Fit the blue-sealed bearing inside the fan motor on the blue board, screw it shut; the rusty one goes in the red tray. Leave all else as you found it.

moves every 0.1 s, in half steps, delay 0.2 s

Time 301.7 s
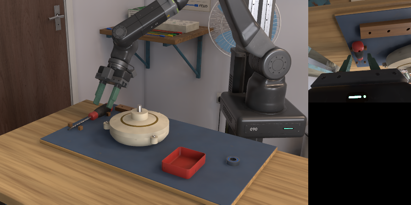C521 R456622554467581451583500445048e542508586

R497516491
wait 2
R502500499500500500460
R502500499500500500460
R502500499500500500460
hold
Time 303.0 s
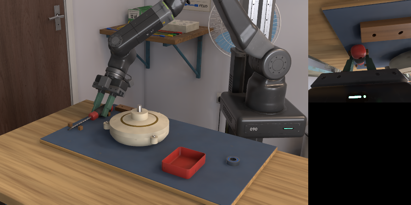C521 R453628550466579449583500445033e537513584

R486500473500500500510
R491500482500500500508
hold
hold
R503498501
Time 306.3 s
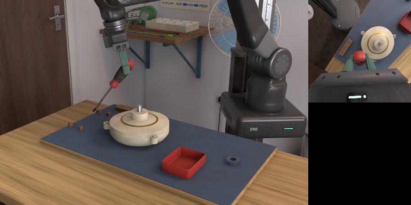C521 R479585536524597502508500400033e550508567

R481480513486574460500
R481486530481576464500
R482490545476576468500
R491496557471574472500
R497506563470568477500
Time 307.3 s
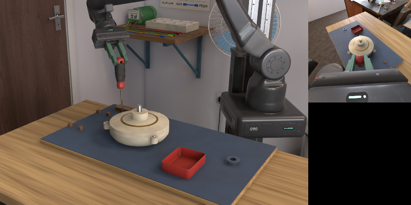C521 R473583549536560428411499455024e538510592

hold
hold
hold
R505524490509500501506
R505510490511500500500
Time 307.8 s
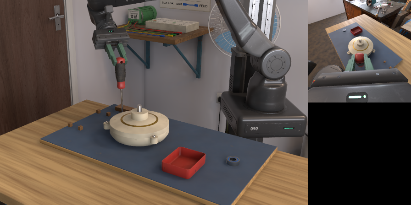C521 R473583550535558426410498456024e537511593

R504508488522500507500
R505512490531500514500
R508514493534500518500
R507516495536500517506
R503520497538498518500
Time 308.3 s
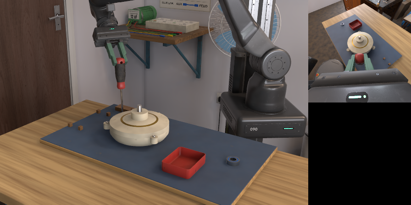C521 R473583549532569435410500456025e541508590

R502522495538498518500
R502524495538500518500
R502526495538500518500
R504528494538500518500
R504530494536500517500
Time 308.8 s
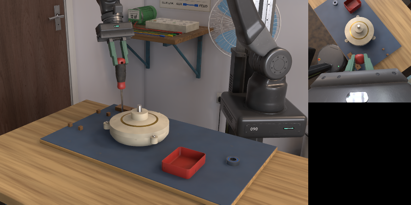C521 R473584549518591462410500456025e550503584

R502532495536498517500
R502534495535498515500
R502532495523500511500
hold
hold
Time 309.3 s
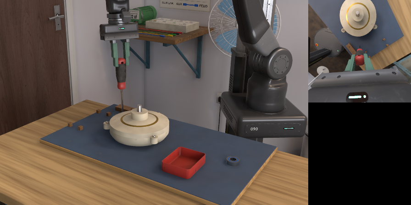C521 R474585548504600492410500456025e556501577

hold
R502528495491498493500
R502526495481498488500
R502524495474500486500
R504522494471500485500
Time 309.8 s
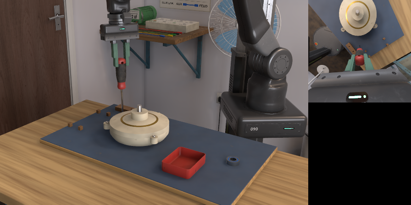C521 R473585549504599490410499456025e557501577

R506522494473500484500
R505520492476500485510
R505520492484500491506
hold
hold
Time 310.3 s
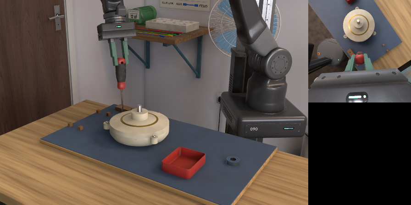C521 R473585549514594469410499456025e553502582

hold
hold
hold
hold
hold
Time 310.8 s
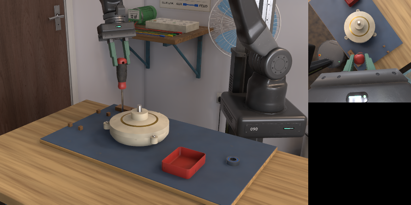C521 R474585549516593468410500456031e552502582

R500522494502500495500
R500524494505500490500
R500524494506498487500
R502524493507498485500
R502524493508500487500
R504524492506500487500
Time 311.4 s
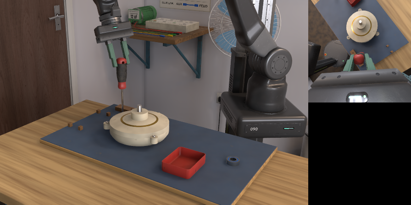C521 R474585549525593472411511456031e548505581

R504524494504500492500
hold
hold
hold
R504510501499500504500
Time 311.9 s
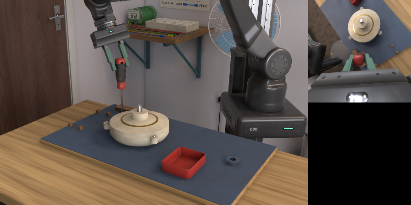C521 R473587548532592476412519457034e543509578

R505514502496500508500
R505520502496500508500
R504524499497498510500
R503524497500498511500
R502522495502498512500
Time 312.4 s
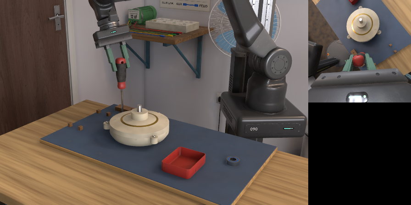C521 R473589549526593473411513456034e546507580

R503518497512498515500
R504518499519498517497
R502516499520498520500
R502512499520498520497
R503506501518498515497
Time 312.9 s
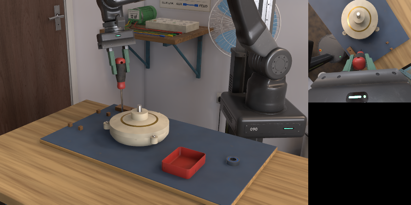C521 R473592549513597481410503456033e551504579

R500504500516500509497
R500504500510500503497
R502502499
hold
hold
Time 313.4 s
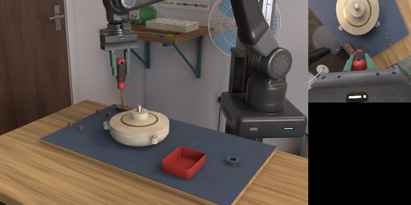C521 R473593549504600493410500456032e555502576

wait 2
R503502501503500501490
R503496501503502501500
R503468497504510501500
R504434494505520502500
R508418493506524504500
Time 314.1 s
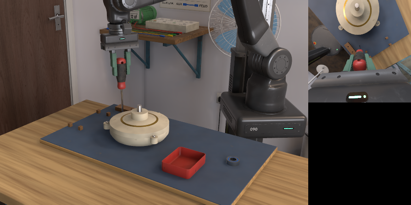C521 R473593549503600493410500456032e555502576

R511420490505528502500
R525430480506538500500
R544444474504550501500
R564466466503560501500
R580484463501566502500
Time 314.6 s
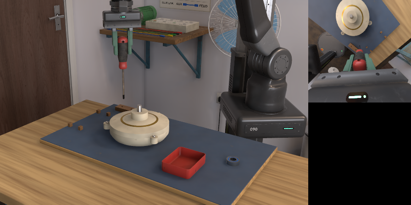C521 R476574546501600499402501481031e562498577

R586492461500568500500
R582496462500564500500
R563510473500550500500
R542524487500534500500
R521524499500518500500
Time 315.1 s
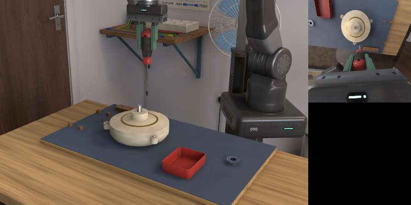C521 R496569536500600500408500540031e577492578

R510518503
R506512504
R503508503
hold
hold
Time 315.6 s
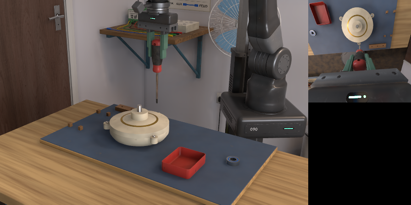C521 R502574534500600500416500554031e580491579

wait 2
R503516497
R505530492
R504530492
R501520497
R503514501
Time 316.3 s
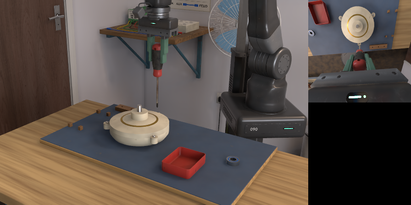C521 R502579534500600500416500554031e579492578

R503510501
R503506501
hold
hold
R504504501499454498500
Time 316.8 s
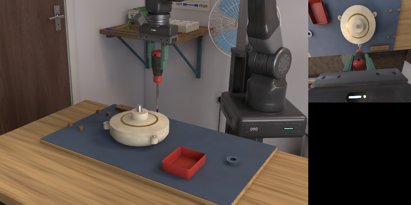C521 R502582533500600500416500554031e578492577

R506504500499406498500
R506504500499388498500
R506504500499386498500
R507504502499386498500
R507504502499386498500
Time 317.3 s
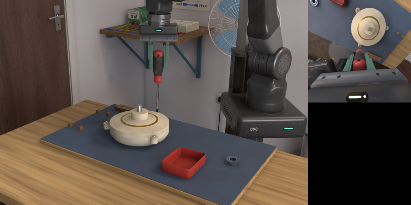C521 R503582533500600500400500502031e578492577

R507504502499386498500
R505504502499386498500
R506504504499386498500
R506504504501386497500
R504504505501386497500
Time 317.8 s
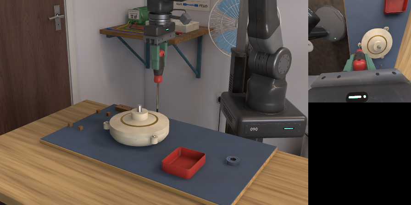C521 R503582534500600500460500408031e579492577

R504504505501386497500
R502504506501386497500
R501504504501386497500
R501504504502386499500
R501504502502386499500
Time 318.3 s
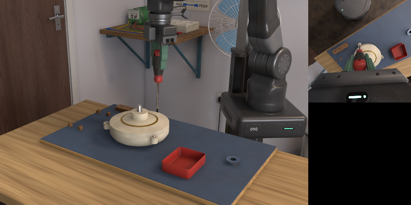C521 R503582535499600499553500415031e579492578

R499504503502386499500
R499504503502386499500
R498504501502386499500
R500504500502386499500
R500504500502386499500
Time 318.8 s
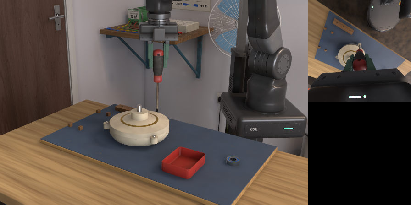C521 R502582535500600499599500516031e579492578

R500502500500394500500
R502494499500434500500
R502486499503484501500
R503486501501542502500
R505494502500588500500
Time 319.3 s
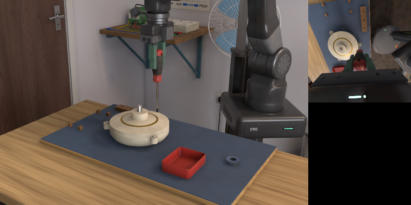C521 R502581535500600500556500583031e578492578

R506498504500608500500
R505498502500612500500
R505498502500612500500
R505498502500612500500
R506498500501614502500
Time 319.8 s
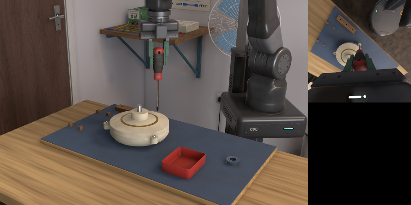C521 R502580535500600500599500511031e579492578

R506498500501614502500
R506500498498612501500
R504500499498612501500
R504498499500612500500
R503498497500612500500
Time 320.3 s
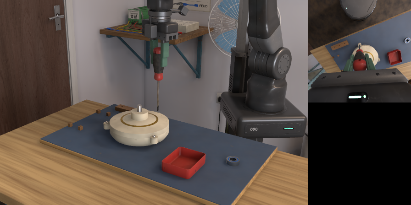C521 R503580535500600500558500418031e579492578

R503498497500614500500
R503498497501614502500
R501498497501612502500
R501498497498612501500
R499498498498612501500
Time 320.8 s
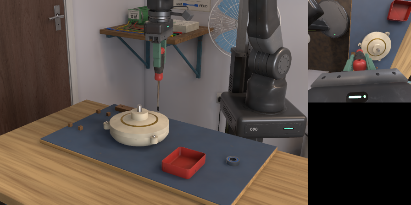C521 R504580534500600500456501410031e579492578

R497498499501612502500
R497500499501614502500
R499500498499614503500
R499500503498612501500
R499504503500604500500
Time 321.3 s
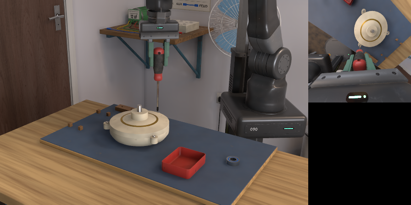C521 R503580533500600500400500496031e579492577

R499508503500566500500
R502510499
R503506501
R502504499500500500500
hold
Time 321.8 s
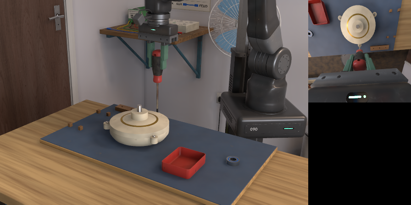C521 R502582533500600500416500554031e578492577

hold
R504504501498452501500
R506504500500404500500
R506504500499386498500
R506504500499386498500
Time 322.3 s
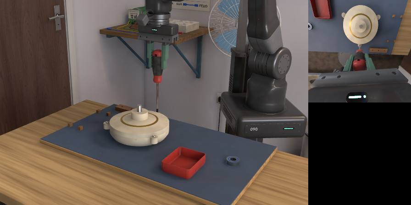C521 R502582533500600500406500533031e578492577

R507504502499386498500
R507504502499384498500
R507504502499384498500
R506504504499386498500
R506504504501386497500
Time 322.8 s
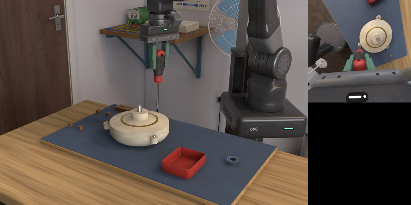C521 R503582534500600500426500433031e579492577

R504504505501386497500
R504504505501384497500
R504504505501384497500
R501504504502386499500
R501504504502386499500
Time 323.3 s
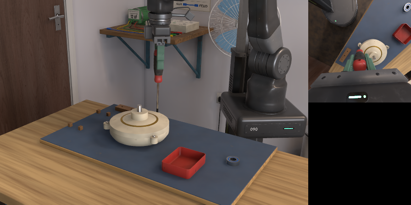C521 R503582534500600500513500401031e579492578

R499504504501386497500
R499504504501384497500
R499504503502384499500
R501504502502386499500
R500504500502386499500
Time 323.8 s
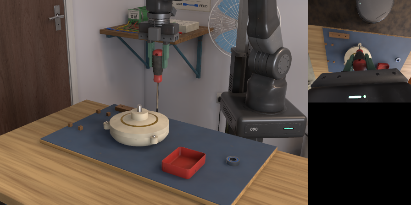C521 R503582535500600500593500464031e579492578

R498504501502386499500
R500504500500384500500
R500502500500392500500
R502494499500432500500
R502486499500484500500
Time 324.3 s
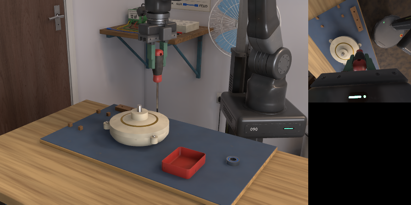C521 R502582535500600500570500572031e578492578

R503486503501544502500
R504492505501588502500
R505498502500608500500
R505500502500612500500
R505500502500612500500
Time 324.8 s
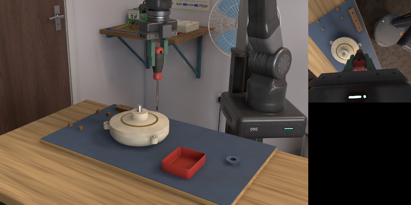C521 R502580535499600500586500551031e579492578

R507498502500612500500
R506498500500612500500
R506498498500612500500
R506498498500614500500
R506498498501614502500
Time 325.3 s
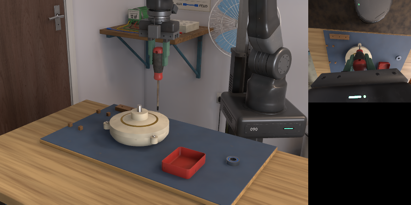C521 R503580535500600500586500450031e579492578

R504498499499612503500
R503498497499612503500
R501498497500612500500
R501500497500612500500
R501500497498614501500
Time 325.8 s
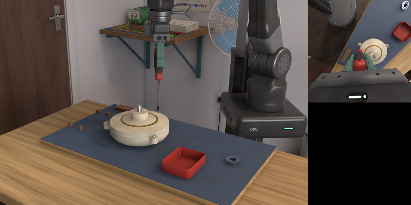C521 R504580534500600500508500400031e580491578

R501498497499614503500
R499498498501612502500
R499498498500612500500
R497498499498612501500
R498498501499612503500
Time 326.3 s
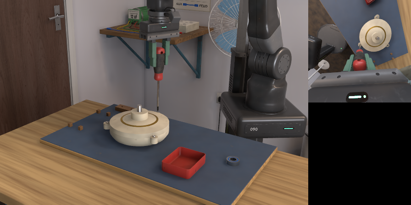C521 R503580533500600500416500445031e579492578

R498502501501614502500
R499504503500606500500
R501508502500564500500
R503510501500522500500
hold
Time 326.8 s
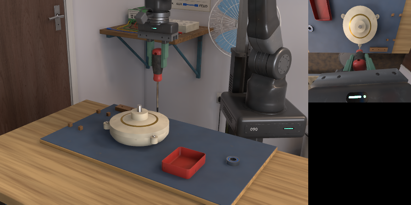C521 R502581533500600500411500546031e578492577

R502504499
hold
hold
R504504501500452500500
R506504500500404500500
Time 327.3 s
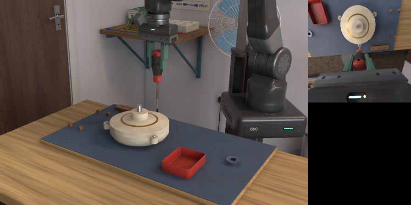C521 R502582533500600500416500554031e578492577

R506504500499388498500
R506504500499386498500
R507504502499386498500
R507504502499384498500
R507504502499384498500
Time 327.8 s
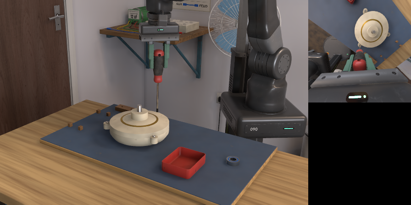C521 R503582533500600500402500480031e578492577

R506504504499386498500
R506504504501386497500
R504504505501384497500
R504504505501384497500
R504504505501386497500
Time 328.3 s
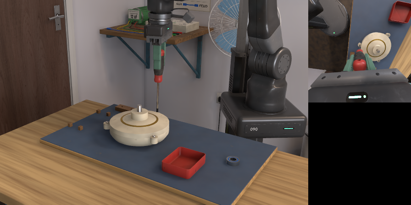C521 R503582534499600500470500405031e579492578

R501504504502386499500
R501504504501384497500
R499504504501384497500
R499504504502386499500
R501504502502386499500
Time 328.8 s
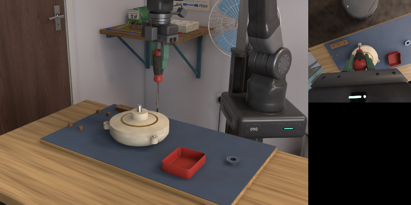C521 R503582535500600500577500436031e579492578

R498504501502386499500
R498504501502386499500
R500504500502384499500
R500504500500384500500
R500502500500394500500
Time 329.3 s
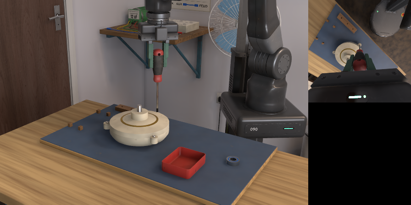C521 R502582535500600500593500537031e578492578

R500494500500434500500
R502486499503482501500
R504486501501542502500
R505492502500588500500
R504498505500608500500
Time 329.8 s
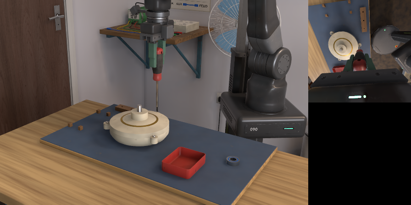C521 R502581535500600500557500582031e578492578

R503500503500612500500
R507498502500612500500
R507498502500612500500
R506498500501614502500
R506498500501614502500
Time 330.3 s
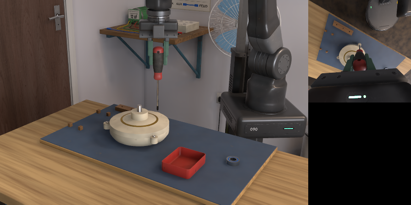C521 R503580535500600500600500490031e579492578

R506498498498612501500
R504500499498612501500
R504500499500612500500
R503498497500612500500
R503498497500614500500
